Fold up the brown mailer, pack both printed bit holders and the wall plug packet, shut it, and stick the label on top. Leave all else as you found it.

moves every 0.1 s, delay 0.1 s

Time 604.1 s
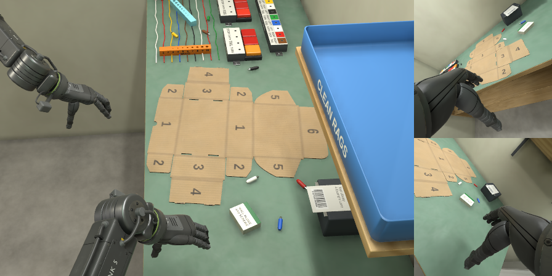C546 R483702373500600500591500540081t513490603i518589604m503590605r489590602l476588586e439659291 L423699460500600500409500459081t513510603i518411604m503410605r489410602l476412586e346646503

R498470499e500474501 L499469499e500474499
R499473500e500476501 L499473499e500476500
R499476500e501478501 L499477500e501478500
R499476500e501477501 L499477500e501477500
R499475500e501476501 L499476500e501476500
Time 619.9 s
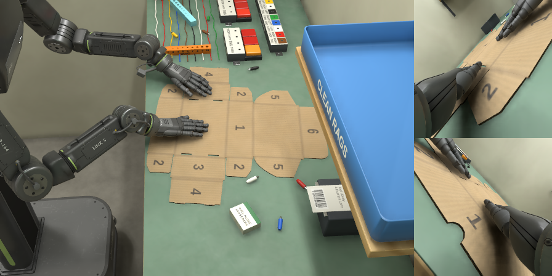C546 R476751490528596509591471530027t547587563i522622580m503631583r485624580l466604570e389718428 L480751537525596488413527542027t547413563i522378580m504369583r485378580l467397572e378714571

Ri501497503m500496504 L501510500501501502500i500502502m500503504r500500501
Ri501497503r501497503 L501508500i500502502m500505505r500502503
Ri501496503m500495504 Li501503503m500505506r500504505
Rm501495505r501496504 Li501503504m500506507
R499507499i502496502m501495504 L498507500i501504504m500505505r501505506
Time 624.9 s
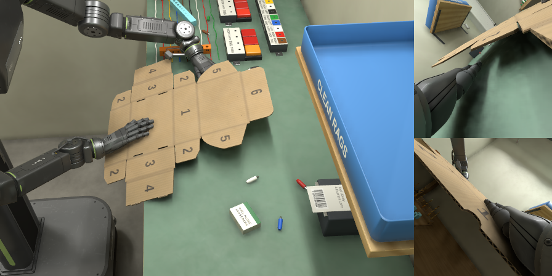C546 R444756491565573522564432536025t547587562i523621581m504629586r486622582l466603571e356718417 L498750541522592467449539576025t547413563i522379581m504371585r485379582l467397572e409698566

R492496499496500527500i499497503r500496504
R492496499494500529500i499497503
R491496498492500529500m500493507 L498496499500501500500
R491496497489499529500t499501499 L493488499499501499500
R492498498490499525500 L487481499498502499500t499500500
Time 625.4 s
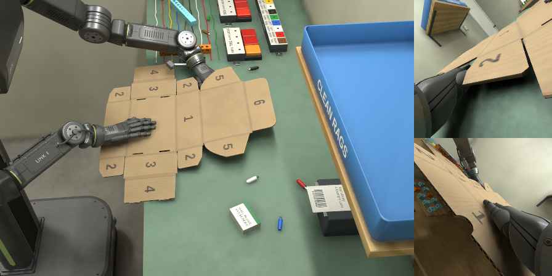C546 R440752490537592517583460539027t547586564i523621581m505630584r486622581l466603571e365717410 L499750536522591466450541576025t547413563i522379581m504371585r485379582l467397572e409699565

R495502498492499518500 L483479498498503499500t499499500
Ri499495505m500489512r499494507 L481479498498504499500
Rr500493508 L479481497498504499500t501500500e479506518
Ri500494506r500492508 L477483498499504499500
Rr500491509 L476485498500505499500
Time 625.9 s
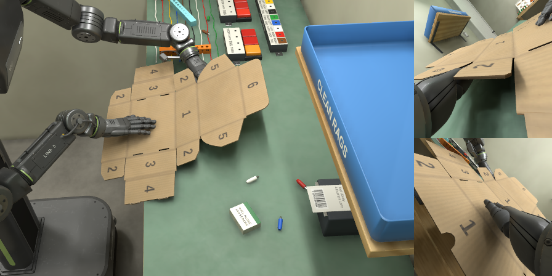C546 R438750490525596511587472542028t547587563i522621580m503633580r485625578l466603571e369717409 L491742535522590463453543577024t544412563i522379581m504371585r485379582l467397572e400703572

Rm501487515r500491510 L475488498501506500500
Ri500494506m501486515r500492509 L474491498501506500500t503500499
Ri500494506m501486516 L473495499502505501500t506502499
Ri500494507m501484517r500491510 L473497499503505501500t508502498
Ri500494507m500483517r500491510 L473500498504505501500t511503498
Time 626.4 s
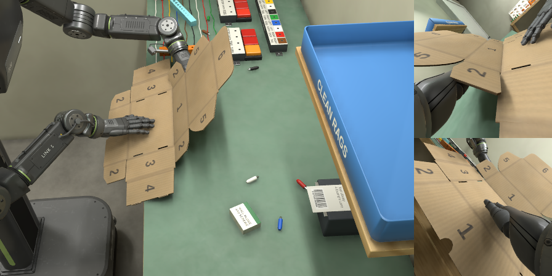C546 R437750490526596512586471542027t547587563i522620582m504633580r485624578l466603571e368717409 L480737534518591462459542581023t541411563i522379581m504371585r485379582l467397572e392704579

Ri500494506m500483518r500490511 L473504499504505501500
Ri500496505m500482517r500490511 L473507499504504501500t508503499
Ri500496504m500482517r500489511 L474509500504503501500t505502499
L478509499504502501500t506502500
Ri500496504m500483514 Lt505502500
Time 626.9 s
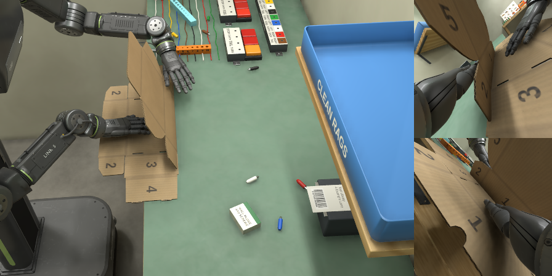C546 R438750490525596512586472542025t547587563i523620582m504629585r485621583l466603571e369717409 L469739534514593467462536585024t545412562i522379581m504371585r485379582l467397572e384705583

Rr500492508
Rm500483514r500492507 L499502500t504502500
Rr500493507
Lt504502501
hold
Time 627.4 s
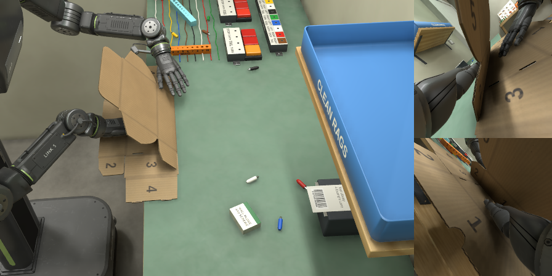C546 R438750490525596511586473542024t547587563i523620582m504629586r485620583l466603571e369717410 L467740533514594468463535586025t547413562i522379581m504371585r485379582l467397572e383705583

Rr500493506
Ri499497503m500483515r500494506 L507498500499499499500t504502501
L519495501497499499500
L531492501496497498500
Ri500497503 L538494500495496498500
Rr501494506 L540497501495495497500t501501501
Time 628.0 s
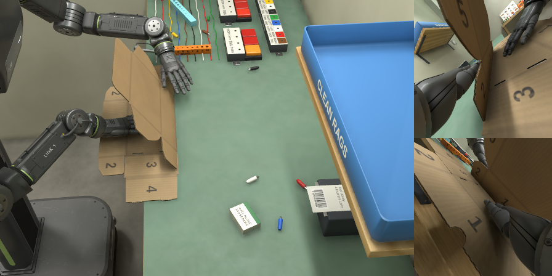C546 R438750490525596511587473542025t547587563i522620582m504629585r485621583l466603571e369717410 L473738534515593465461538584026t550414562i522379581m504371585r485379582l467397572e389705580

L540502502495494497500
L535503511498493498500t499500500
L528501523502492500500t499499500
Rr500495505 L519497536506492503500
L511495545508491504500t498499500
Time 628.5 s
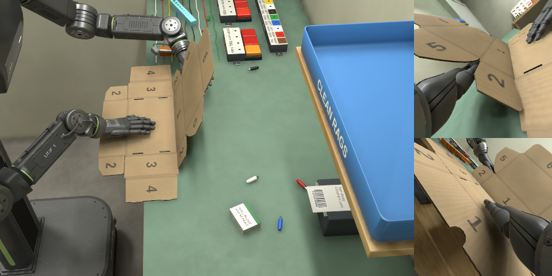C546 R438750490525596511587473542025t547587563i523620581m504629585r486621583l466603571e369717410 L488738539520591464455542579026t549414563i522379581m504371585r485379582l467397572e398702577

R499504499 L499492550509488506500
R499493499 L484490552509484506500t498499500
R500482499 L469488551509482507500
R500473499i499498503r500497503 L457486546509482507500
R503467497499496504500i500502498m499485512r500502498 L448487531507484506500e444486543
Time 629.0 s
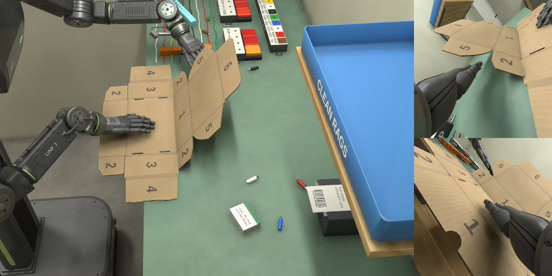C546 R438746490521597510587476542020t547587563i522617584m504621593r485617587l466603571e371717410 L483735561517596480435527572025t547413563i522379581m504371585r485379582l467397572e386698591

R510464493501488503500i500503497r500504496 L440489510506489505500e443485537
R519465488502478502500m500508494r500504495 L436493492504493504500
R527468483502470501500m500515488r500503497 L435496481503496504500
R532471481503465500500m500515488 L435497477502497503500
R534472480504464500500 L434497476502498503500
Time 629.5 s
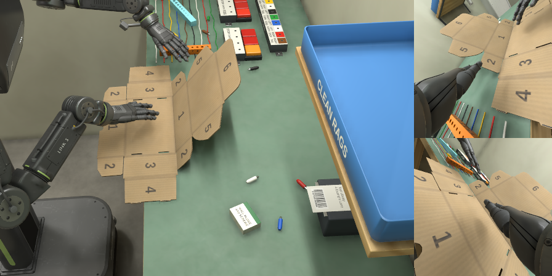C546 R444733487515598515574479564021t547587563i522620582m504622593r485621582l466603571e389708397 L457731563513599490424517563025t547413563i522379581m504371585r485379582l467397572e361691604

R534472480504464501500m500504495 L445498480501499503500
R534471479504464501500m500503497 L466499487
R536471479504464501500m500503497 L486500494
R538471480505464500500m500501498
R531475485505471500500m500501499
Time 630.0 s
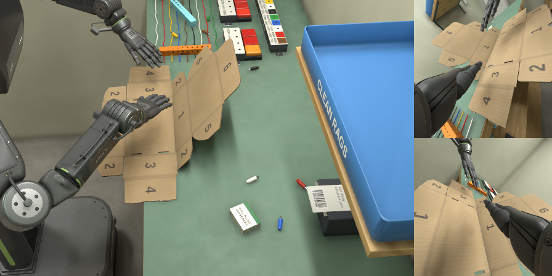C546 R459721479503597524531476592025t547587563i522620582m503629586r485622582l466603571e410687387 L441731556511599491423514562025t547413563i522379581m504371585r485379582l467397572e352686606

R517483492504482500500m500500499
R505492497502492500500m500499500
Rm500500499
hold
hold
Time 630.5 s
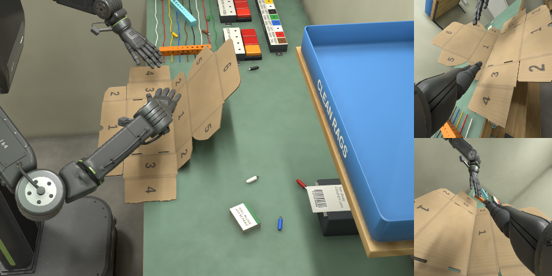C546 R465716476497596528510472596024t547587563i522620582m503628586r485622582l466603571e414685389 L440731556511599491423514562025t547413563i522379581m504371585r485379582l467397572e352686607

hold
hold
R499501499 L499500500
L499501500
hold
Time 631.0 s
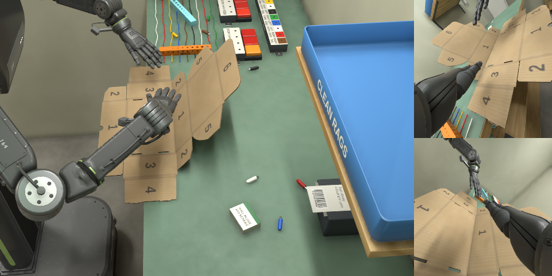C546 R465716476497596528511472596025t547587563i522620582m503629585r485622582l466603571e414685389 L441731556511599491423514562025t547413563i522379581m504371585r485379582l467397572e352686606

hold
hold
B499500501
B491504508
B478511520
